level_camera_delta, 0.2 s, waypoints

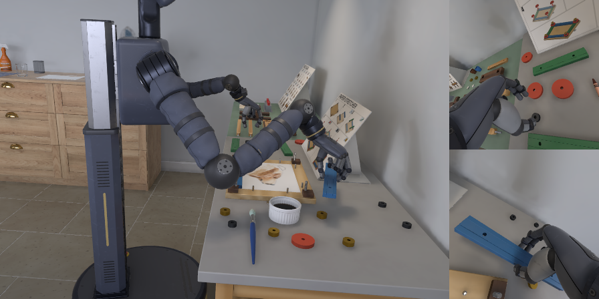R 345 406 1037, 1 100 0, 95 -1 -30, 31, tips 15 23 124, 24 69 125, 6 69 125, -9 40 60, -21 39 54. L 142 406 1647, 1 100 0, -93 1 -38, 46, tips 15 -17 125, 24 -77 125, 6 -78 125, -10 -40 66, -22 -39 60. Base. Camera 501, 1 31 95, 100 -4 0

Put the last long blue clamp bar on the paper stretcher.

R468477547500489501485t502520495i498489498m500490497r500500498l500500499 L500500500500500500501t500500500i500500500m500500500r500500500l501500499 B500500500
